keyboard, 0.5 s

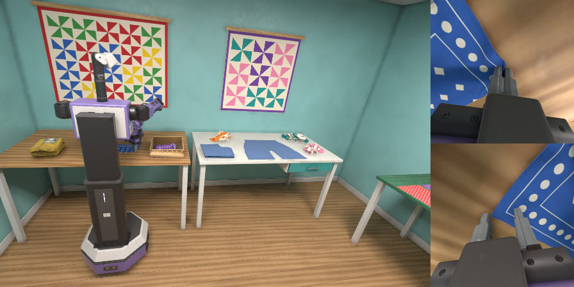R -673 864 1853, -3 100 -4, -59 -5 -81, 38. L -652 866 1707, 3 100 -2, 82 -3 -57, 4. Base. Camera 881, 4 39 92, 100 -9 0

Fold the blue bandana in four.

L> a2 w2 x4
